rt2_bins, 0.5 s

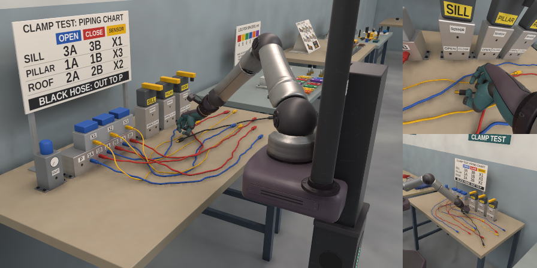R 636 -335 27, 20 37 -91, 88 -48 0, 5, tips 18 32 105, 18 62 107, 6 43 73, -10 40 65, -21 39 59. Base. Camera -227 1044 671, 45 -81 -37, -87 -49 2

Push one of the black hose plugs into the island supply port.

0 126 132 114 129 129 173 232 128 128 128 128 128 128 128 128 128 128 128 128 128 128 128 128 128 128
